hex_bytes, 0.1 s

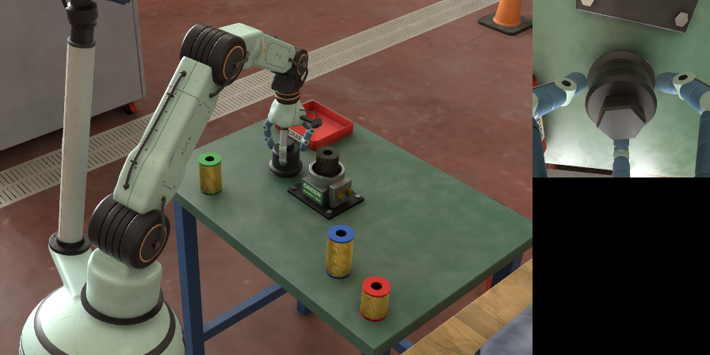R 53 1067 1626, 0 100 0, -93 0 -36, 75, tips 0 -46 146, 39 23 146, -39 23 146. Base. Camera 1131, 0 58 82, 100 0 0

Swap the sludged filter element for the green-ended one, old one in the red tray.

8517E273C8317D386C76C800800800800800800800800800800800800
